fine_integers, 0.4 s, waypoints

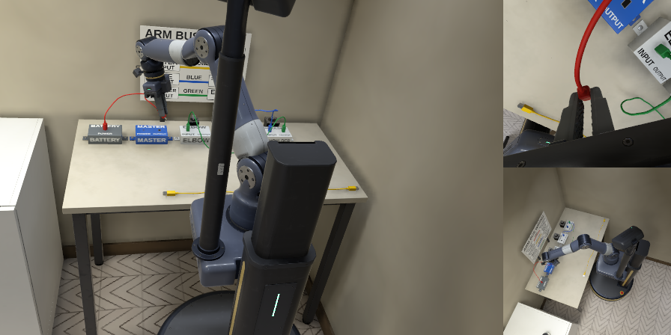R 503 243 178, -13 -22 -97, 87 -49 0, 12. Base. Camera -865 347 911, 78 -27 -56, -22 -96 15
50350,24282,17798,25832,15156,-3409,1185,0,0,0

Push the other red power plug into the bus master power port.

58219,27917,20589,25749,20162,2680,28,36,-3,1
